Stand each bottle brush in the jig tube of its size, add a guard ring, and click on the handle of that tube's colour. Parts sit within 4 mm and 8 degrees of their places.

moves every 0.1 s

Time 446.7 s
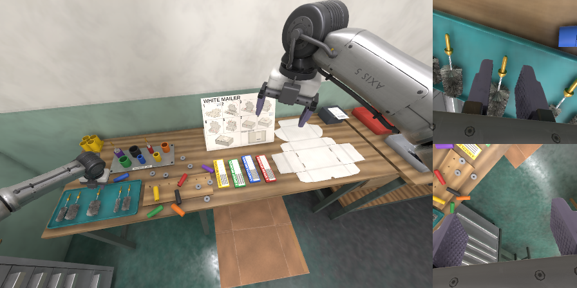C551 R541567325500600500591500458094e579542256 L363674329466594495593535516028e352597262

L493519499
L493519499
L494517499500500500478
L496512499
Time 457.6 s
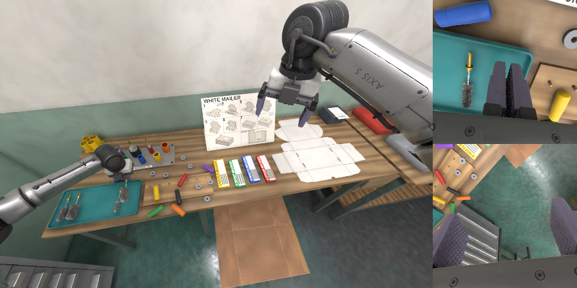C551 R541567325500600500591500458094e579542256 L396668339493599509598505520004e357605267

L522459544529492516500e519518519
L524462547532492516500e526527521
L525464547533492516500
L526468547534492515500
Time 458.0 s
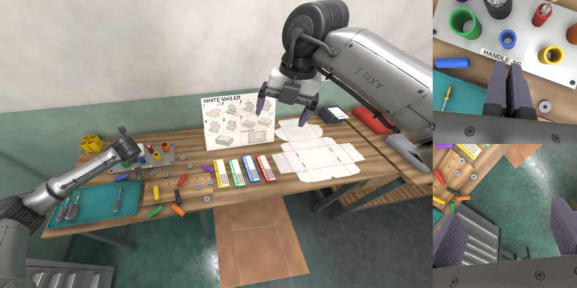C551 R541567325500600500591500458094e579542256 L407648360465578552591515539004e368615276

L526472547534493514500
L526477546534495513500
L526480544535496513500
L525486540533497512500
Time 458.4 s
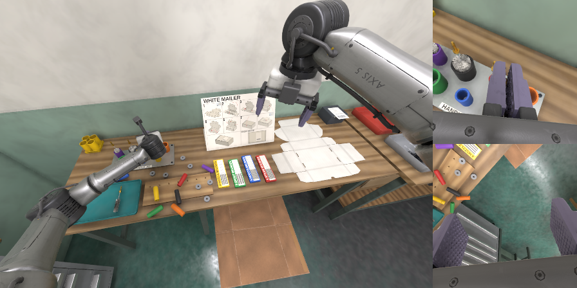C551 R541567325500600500591500458094e579542256 L419637380447534578584508553004e386625286

L524492535529499511500
L517501525520500508500
L509509514511500505500
L503512505505500503500
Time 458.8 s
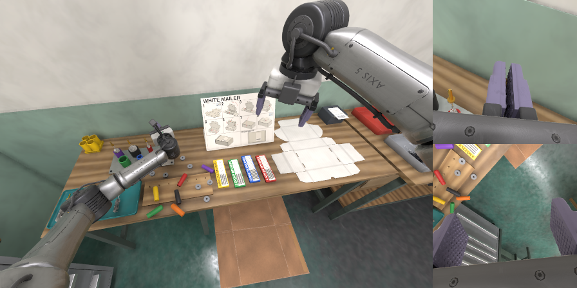C551 R541567325500600500591500458094e579542256 L426636392444501583583500556004e399630291

L501509501
L499505500
hold
hold
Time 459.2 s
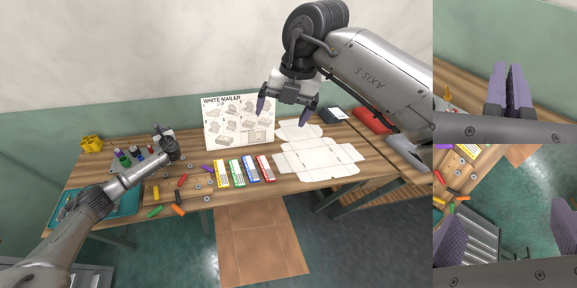C551 R541567325500600500591500458094e579542256 L426638392444500583583500556004e400631291

hold
L500503500
L500506500
L501509500
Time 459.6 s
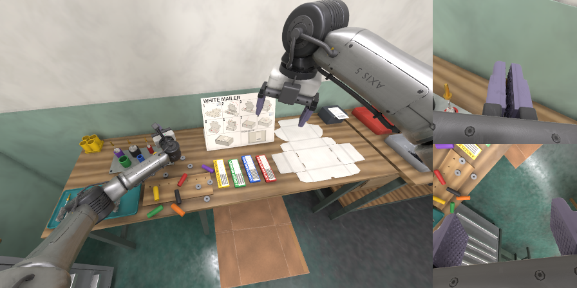C551 R541567325500600500591500458094e579542256 L426640392444500583583500556004e400631291

L501510500
L500513500
L500515500
L500517500
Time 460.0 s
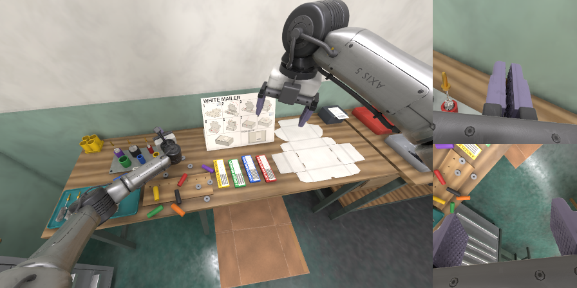C551 R541567325500600500591500458094e579542256 L426646392444500583583500556004e402633290

L500517500
L500516500
L500514499
L500510500
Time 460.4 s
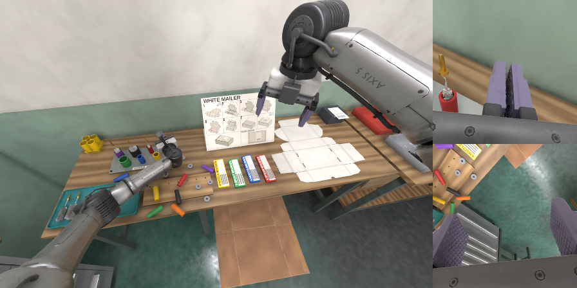C551 R541567325500600500591500458094e579542256 L426652392444500583583500556004e404635290

L500506500
hold
L500501500
hold
hold
L500500500500500500511
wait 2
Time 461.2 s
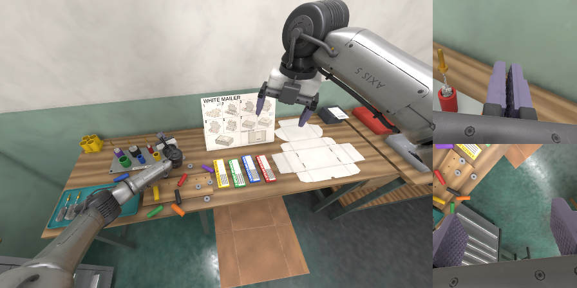C551 R541567325500600500591500458094e579542256 L426653392444500583583500556004e405635290

hold
hold
hold
L501498499500500500506
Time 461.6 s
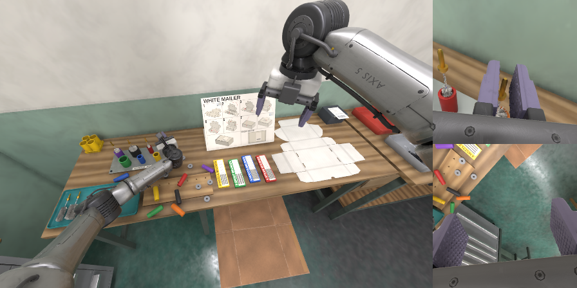C551 R541567325500600500591500458094e579542256 L426654392444500583583500556015e405635290

L503495496
L506489491
L509483485
L504486480496500498500
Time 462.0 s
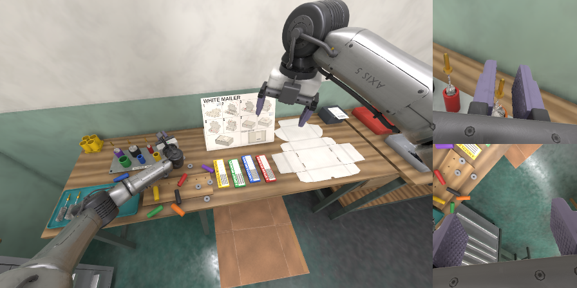C551 R541567325500600500591500458094e579542256 L429649388444500583583500556021e403635288

L494496478489500496500
L479507474480501493507
L468516467472502490500
L461521461466503488500
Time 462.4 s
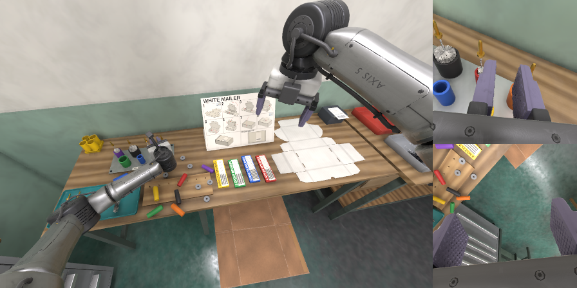C551 R541567325500600500591500458094e579542256 L421651376447529580584507553026e388632282

L459523457464505487500
L460522456464506486500
L460522456463507485500
L461521455464508484500
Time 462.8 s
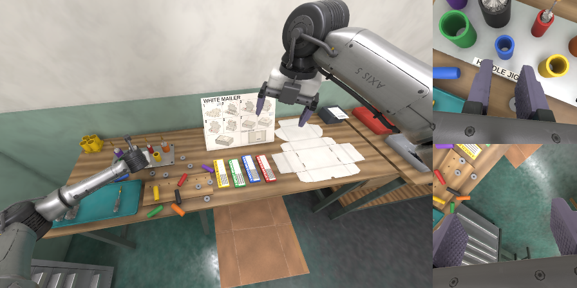C551 R541567325500600500591500458094e579542256 L404661357464576554591515539028e366616272

L461520454465508483500
L463518455467508483500
L466515459470508483500e483444497
L474510469477506486500
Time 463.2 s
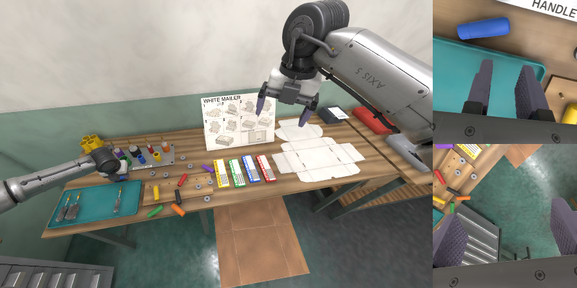C551 R541567325500600500591500458094e579542256 L388669337491599513598506520028e353590268

L484506482486503491500
L492503492494501495500
L497501497498501498500
hold
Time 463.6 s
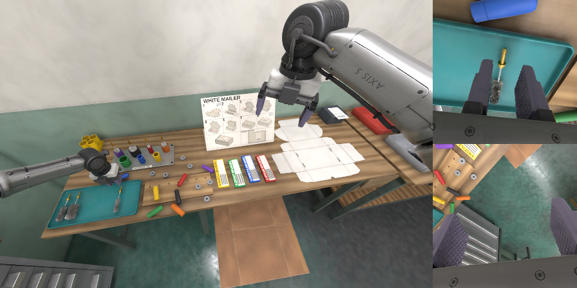C551 R541567325500600500591500458094e579542256 L384670332500600500599500516028e353582269

hold
hold
L500503500
L500505500
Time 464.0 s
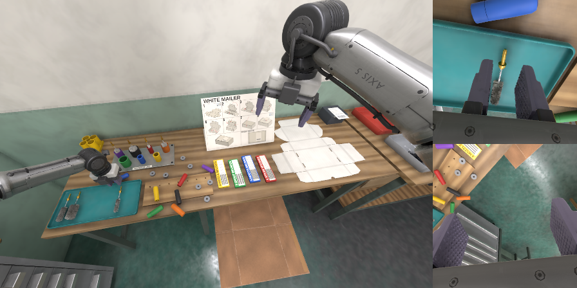C551 R541567326500600500591500458094e579542256 L384671332500600500599500516028e353584269

L500511499
L499516500
L500520500
L500520500
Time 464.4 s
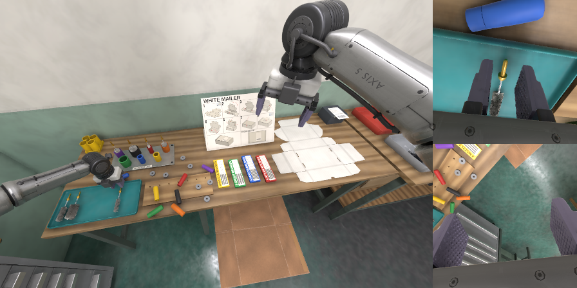C551 R541567325500600500591500458094e579542256 L384678332500600500599500516028e353594266

L500520500
L500518500500499500478
L500513500
L500507500500500500472
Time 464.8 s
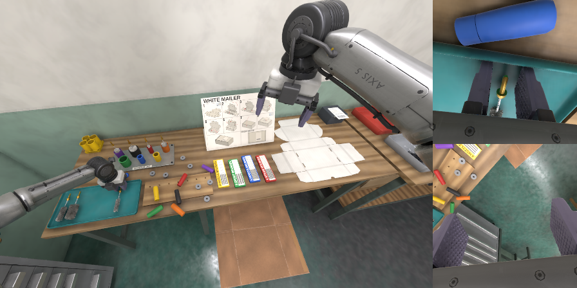C551 R541567325500600500591500458094e579542256 L384685332500600500599500517024e355602265

hold
hold
hold
hold
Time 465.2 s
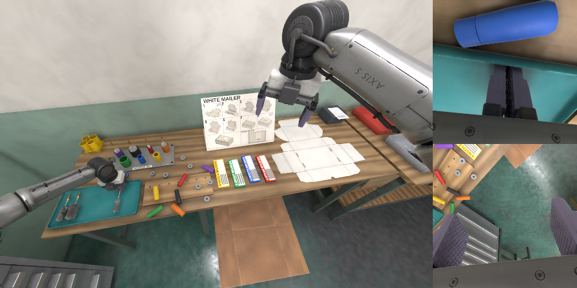C551 R541567325500600500591500458094e579542256 L384685332500600500599500517004e355603265

hold
L500499500
L500495500
L501489501501500501500
L501479504503500502500
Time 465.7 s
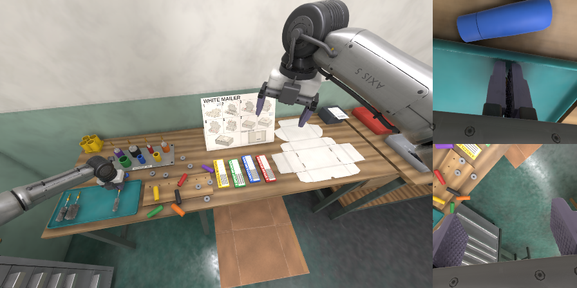C551 R541567325500600500591500458094e579542256 L384682332499600501599501517004e354600265

L501470508507499503500
L504467517516497507500
L508468526525495511500
L512469531532495512500e499485503
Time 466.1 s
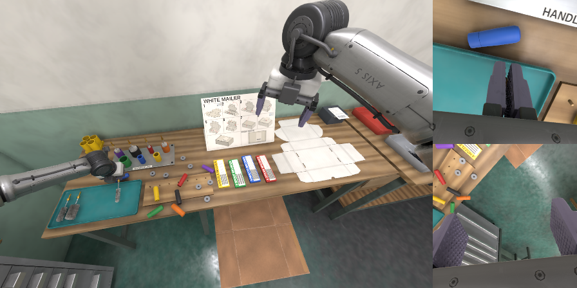C551 R541567325500600500591500458094e579542256 L386668341486595529597507523004e353586268

L513468533535495512500e499513494
L512466534537495512500e501535489
L512464534538495512500e506548489
L513464534538496511500e512553492
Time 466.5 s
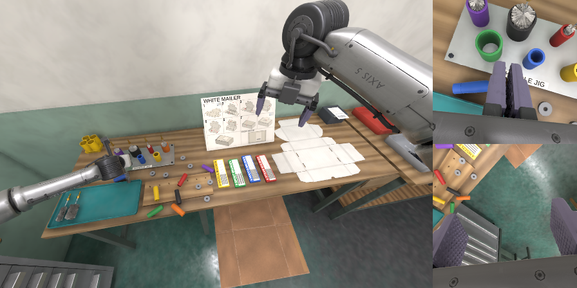C551 R541567325500600500591500458094e579542256 L392652356468561572594508534004e353597265

L513464533538496511500e518553496
L512465531537497510500e523550500
L512468528534498509500
L509480521526499508500
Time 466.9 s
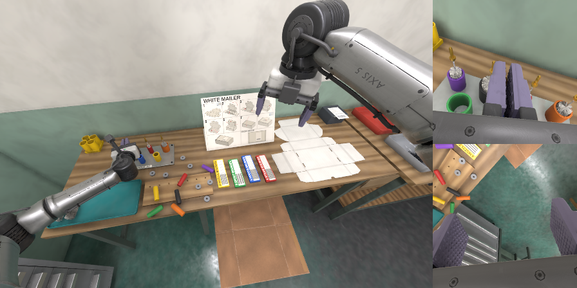C551 R541567325500600500591500458094e579542256 L397639368460517590592502540004e362618265

L507493513518500506500
L503501506509500503500
L501504502
L500503501
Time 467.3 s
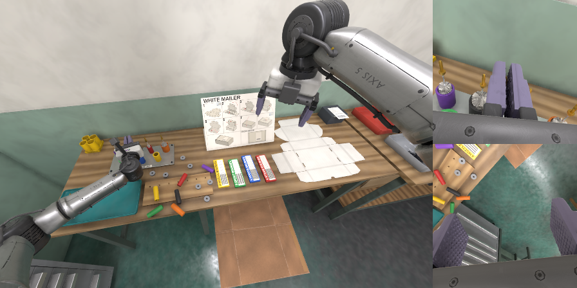C551 R541567325500600500591500458094e579542256 L399638371460500592592500540004e367625265

hold
hold
L500503500
L499506500
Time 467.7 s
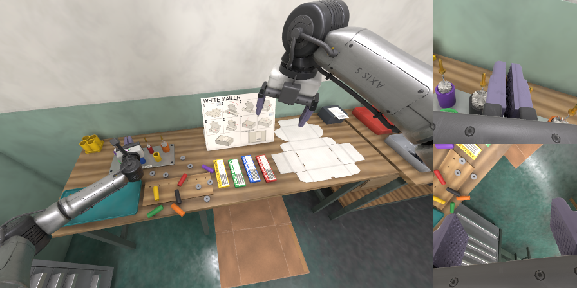C551 R541567325500600500591500458094e579542256 L399639371460500591591500540004e368625265

L500509500
L500511500
L500513500
L500514500
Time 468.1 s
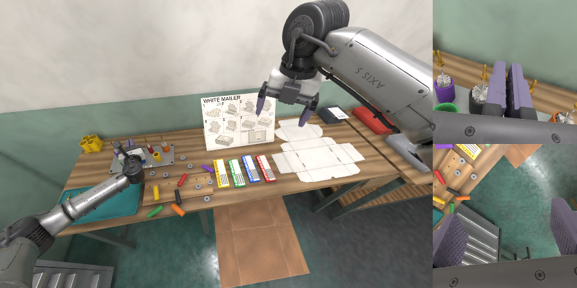C551 R541567325500600500591500458094e579542256 L398644371460500592592500540004e369627265

L500516499
L500518499
L500517500
L500514500
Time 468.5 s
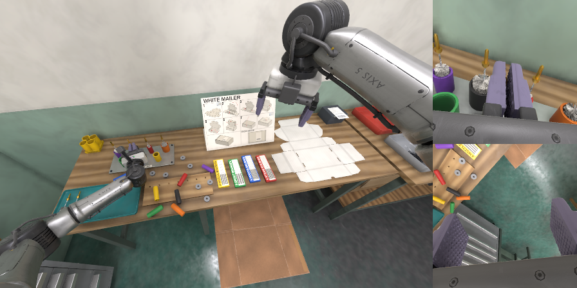C551 R541567325500600500591500458094e579542256 L398651371460500592592500540004e371631264

L500510500
L500506500
L500503500
hold
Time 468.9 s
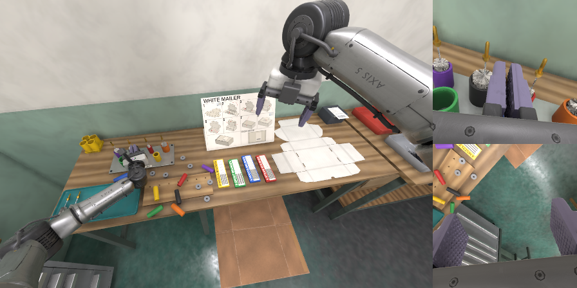C551 R541567325500600500591500458094e579542256 L399654371460500591591500540004e373632264

hold
L500500500500500500511
hold
hold
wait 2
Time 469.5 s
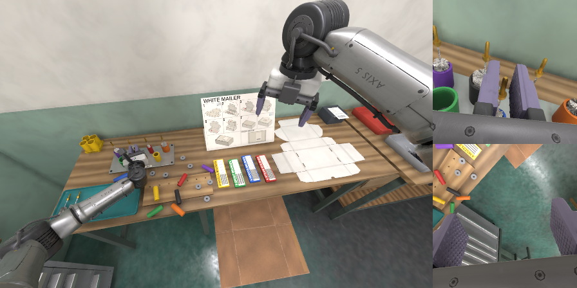C551 R541567325500600500591500458094e579542256 L399654371460500591591500540015e373632264

hold
L500499500500500500506
L501497497
L503493493
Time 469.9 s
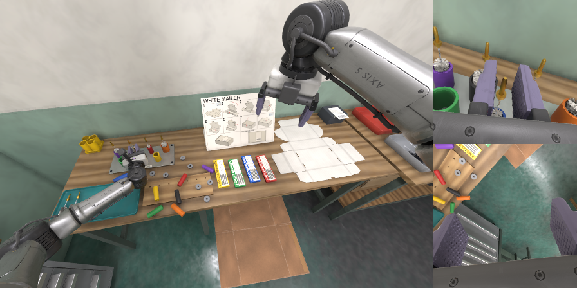C551 R541567325500600500591500458094e579542256 L399653371460500592592500540021e372632263

L505486487
L505482482499500500500
L495489481493499499500
L482499481486497498507
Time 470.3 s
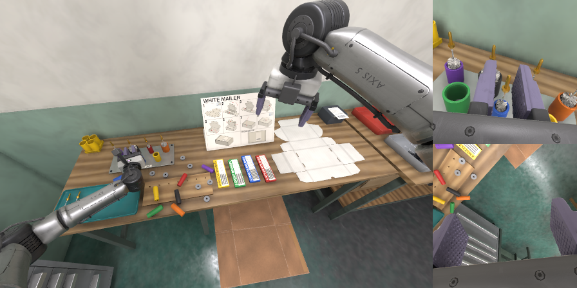C551 R541567325500600500591500458094e579542256 L398648362459508591591502541021e366627261

L466510478476497496500
L456517475469497495500
L457516476470498495500
L465514479473498495500e480447499
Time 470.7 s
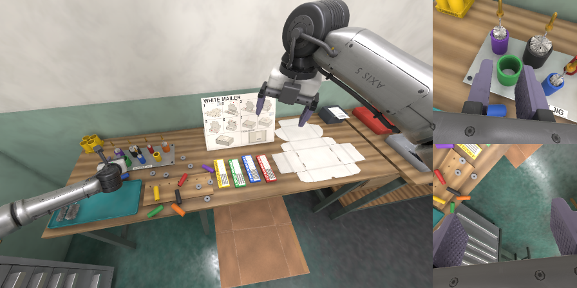C551 R541567325500600500591500458094e579542256 L383653353457542580590513542028e353604259

L469514480475499495500e487472488
L464516476472499494500e490496474
L456518470468500493500e491502471
L452517468466501492500e494504475
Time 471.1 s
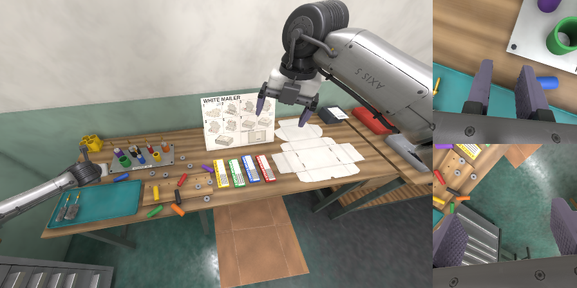C551 R541567325500600500591500458094e579542256 L367660342462575554591521535028e348598250

L450517468465502490500e498509482
L454517468466503488500e499502494
L459515469468503488500e500494508
L469509478476503491500
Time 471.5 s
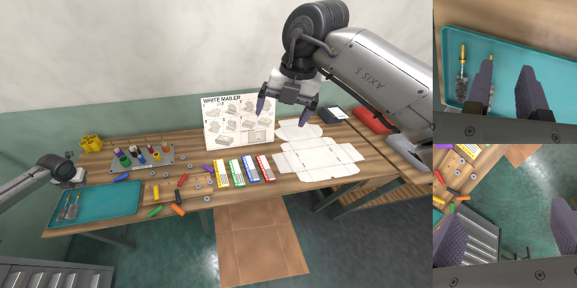C551 R541567325500600500591500458094e579542256 L346667328478597510596520520028e347598247

L483504488486502495500
L493503494494501498500
L498501497498500499500
hold
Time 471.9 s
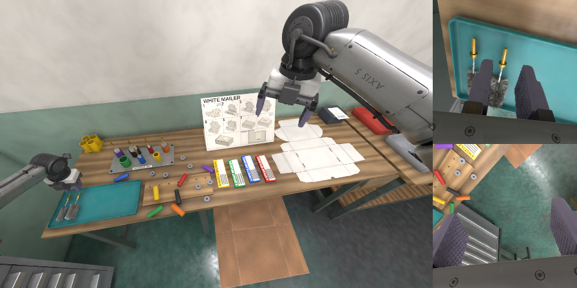C551 R541567325500600500591500458094e579542256 L341669325484599497597517516028e347597249

hold
L500501501
L500503500
L499505500
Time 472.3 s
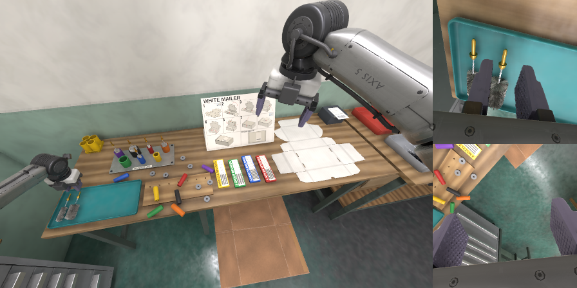C551 R541567325500600500591500458094e579542256 L341670325483599497597517516028e347597249

L498511500
L498516500
L497519500
L496519499
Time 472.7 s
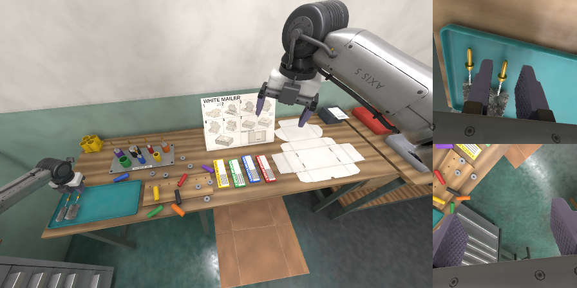C551 R541567325500600500591500458094e579542256 L340677325483599497597517516028e348598251

L497519499
L498518500500500501478
L498512500
L499506500500500500472
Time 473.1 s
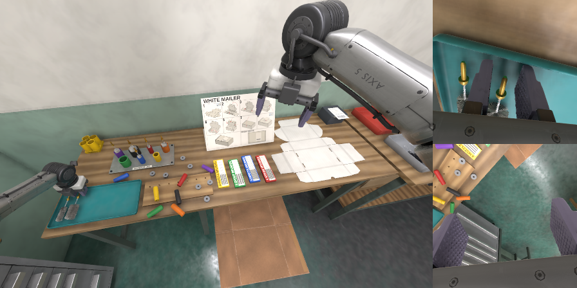C551 R541567325500600500591500458094e579542256 L339683325482598497597518516028e350601253

hold
L500501500
hold
L500500500
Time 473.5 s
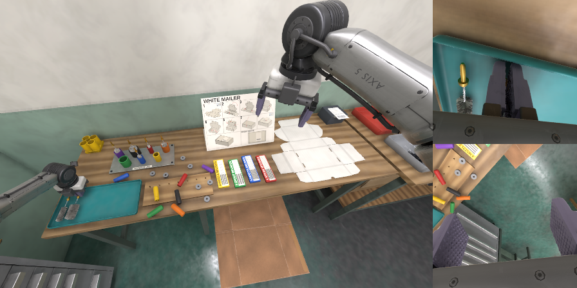C551 R541567325500600500591500458094e579542256 L339684325483598497597518516005e350601253

hold
L500499500
L500495500
L500489501501500500500
L503479504504500499500
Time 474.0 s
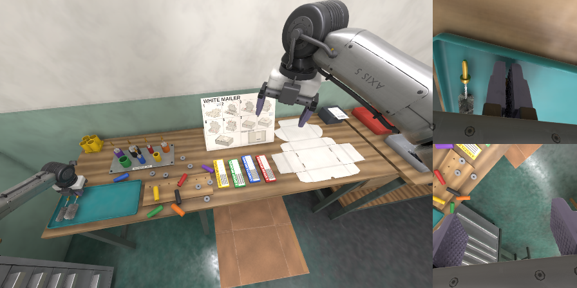C551 R541567325500600500591500458094e579542256 L339681325483598498597517516004e349600252

L507470508508502499500
L516469518517505499500
L525470529528507497500
L531470535535508496500
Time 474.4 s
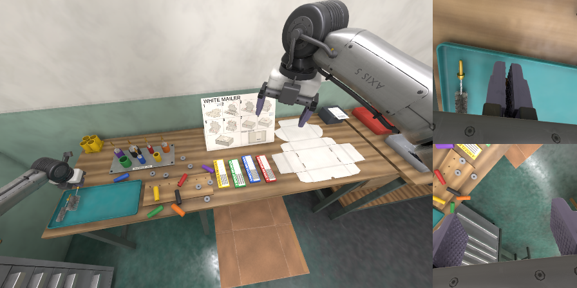C551 R541567325500600500591500458094e579542256 L346668333486596524598511514004e347601243

L532469537537508497500
L534468539539508497500
L535467539540509497500e510527488
L535467538540509498500e509522496
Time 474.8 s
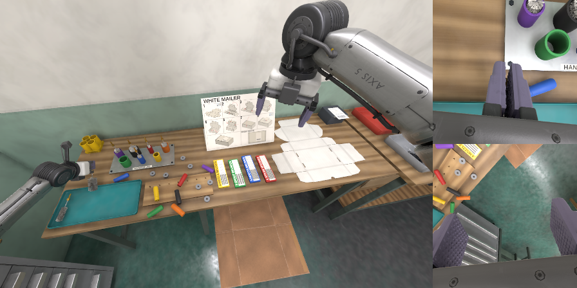C551 R541567325500600500591500458094e579542256 L358656347494573568600502506004e350612235

L535465536539508498500e517533501
L535466534538508498500e528548505
L534470531536508498500e535550512
L526481524528506498500e533541513
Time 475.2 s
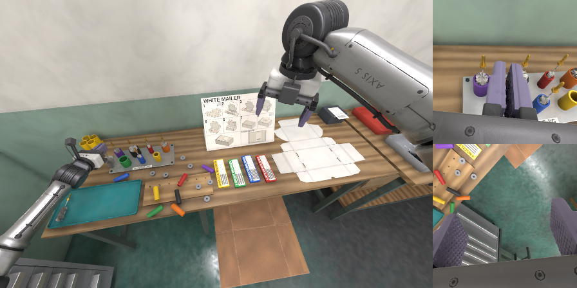C551 R541567325500600500591500458094e579542256 L374639364507518598600499493004e361629237

L517492516519503499500e526529511
L508501507510501500500e515517506
L503504502503501500500e507507502
L500503500
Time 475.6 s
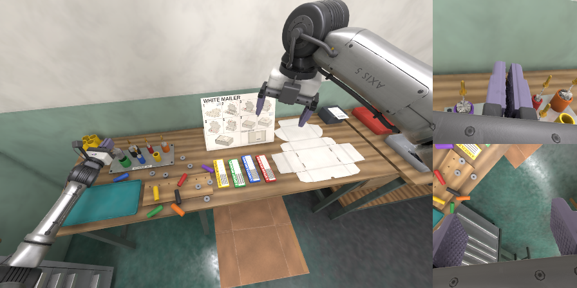C551 R541567325500600500591500458094e579542256 L379638368510500599599500490004e368638240

L500501500
hold
hold
L500503500
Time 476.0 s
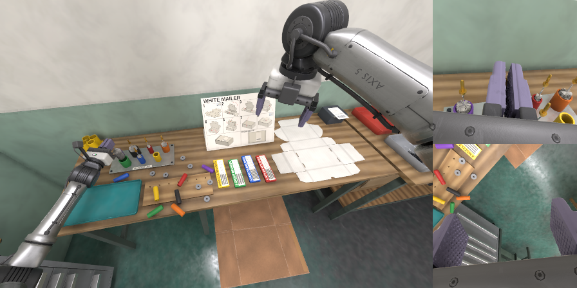C551 R541567325500600500591500458094e579542256 L379639368511500599599500489004e368638240

L500506500
L500508500
L500510500
L500512501
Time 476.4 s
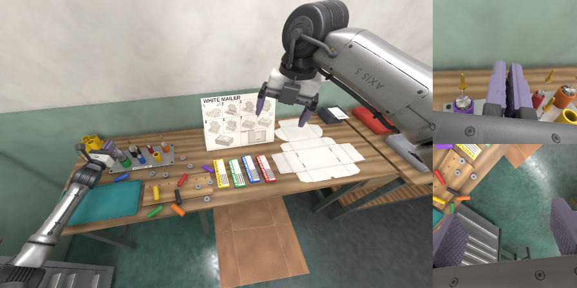C551 R541567325500600500591500458094e579542256 L379643368511500599599500489004e369639240

L500515501
L500517500
L500517499
L500516499
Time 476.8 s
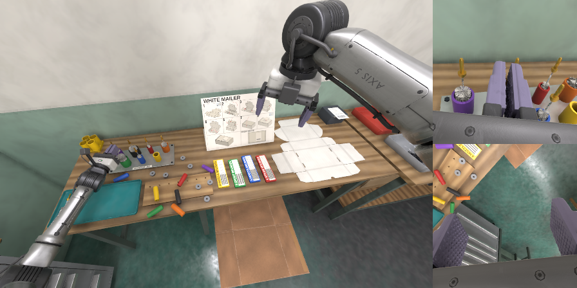C551 R541567325500600500591500458094e579542256 L379649368511500599599500489004e372641240

L501514500
L500510501
L500506500
L500503500
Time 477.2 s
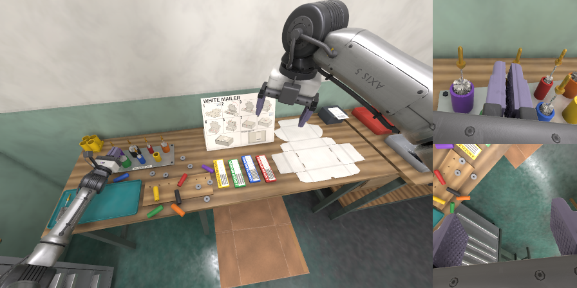C551 R541567325500600500591500458094e579542256 L379654368511500599599500489004e374643241

hold
hold
L500500500500500500511
hold
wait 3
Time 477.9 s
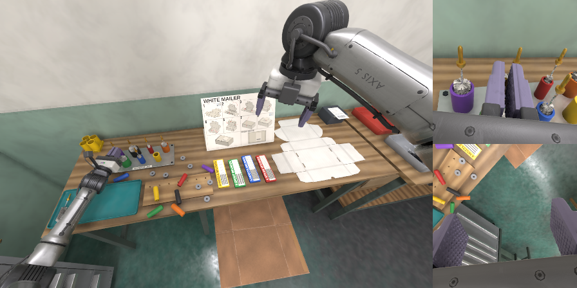C551 R541567325500600500591500458094e579542256 L379654368511500599599500489010e374643241

hold
L500499498500500500505
L499496496
L498493491499500500500
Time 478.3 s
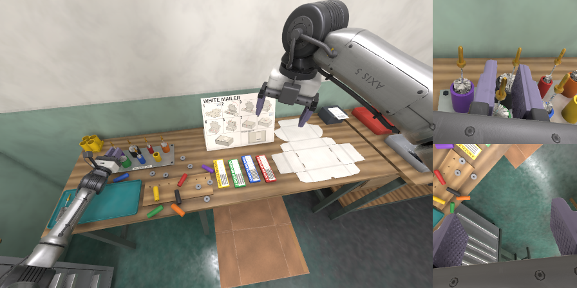C551 R541567325500600500591500458094e579542256 L379653367511500599599500489020e373643240

L495490486497499500500
L488494482490498500500
L478503479481497501500
L469511477473495501508
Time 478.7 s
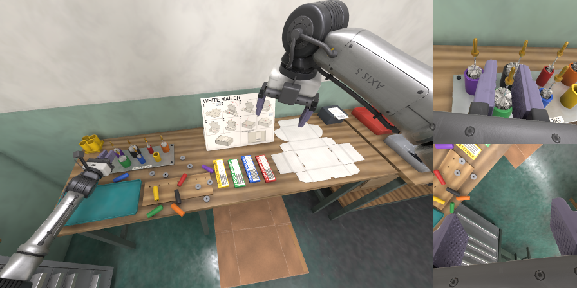C551 R541567325500600500591500458094e579542256 L375651361509511599600499491020e364634233

L464515474468494501500
L462517472465493502500e459425506
L462518471464493502500e472435511
L463518470464492502500e485456511
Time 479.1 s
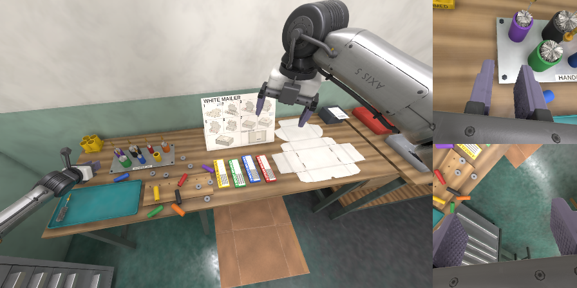C551 R541567325500600500591500458094e579542256 L359658349499557582600500502026e347605234

L463517469465492503500e494478510
L463516468464492502500e499493510
L462515467464492502500e502500515
L464513468466493503500e503500520
